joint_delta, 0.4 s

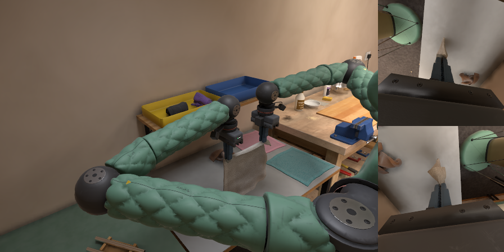R joints 107 45 -94 130 104 -87 -6, 559 -102 320, 0 2 -100, -100 -1 0, 4. L joints 96 45 -82 130 100 -95 -4, 558 103 319, 1 -3 -100, 100 0 1, 3. Torso joints 654. Camera -49 678 856, 75 -50 -43, -57 -82 -6

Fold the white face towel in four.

R502500496500498491501496 L503500496499499489499497
